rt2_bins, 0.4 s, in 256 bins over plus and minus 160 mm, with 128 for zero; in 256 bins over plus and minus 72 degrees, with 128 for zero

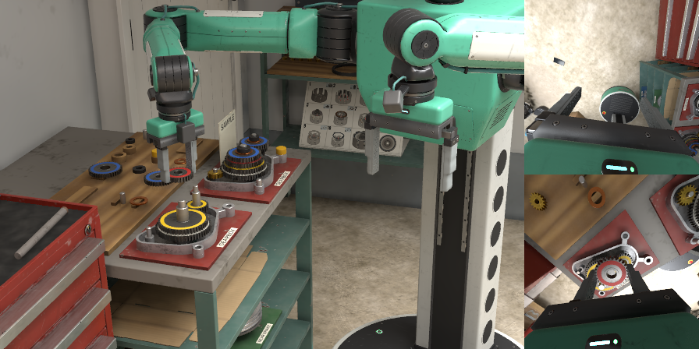R 551 -341 131, 1 -1 -100, -98 21 -1, 55. L 675 236 306, 0 0 -100, 0 -100 0, 110. Base. Camera 1765 771 836, -74 -55 -40, -58 81 -3

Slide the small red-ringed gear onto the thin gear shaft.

0 111 143 118 128 128 128 150 128 128 128 128 128 128 0 128 128 128
